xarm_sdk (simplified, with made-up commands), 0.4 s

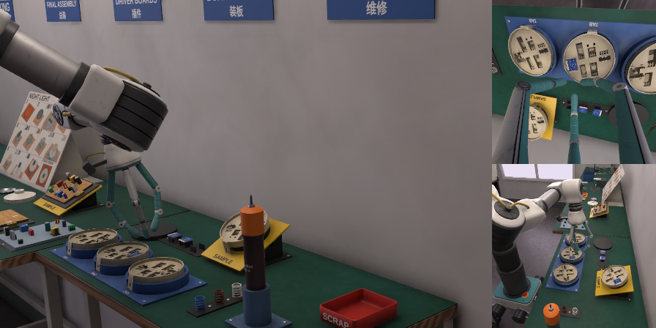R 466 -21 856, 16 -17 -97, 37 92 -10, 33, tips 0 -25 199, 19 11 199, -19 11 200. Camera -186 -1420 1344, 54 81 -23, 83 -56 -6
arm.set_servo_cartesian([465.7, -21.3, 855.6, -174.1, 11.9, 159.2])
arm.set_gripper_position(158)
arm.move_thumb(0.0, -24.6, 199.4)
arm.move_index(18.6, 11.2, 199.4)
arm.move_middle(-18.5, 11.5, 199.6)

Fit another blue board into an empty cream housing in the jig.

arm.set_servo_cartesian([491.0, -0.2, 855.5, -187.5, 7.4, 122.4])
arm.set_gripper_position(159)
arm.move_thumb(0.0, -24.8, 199.5)
arm.move_index(18.7, 11.1, 199.3)
arm.move_middle(-18.6, 11.5, 199.6)
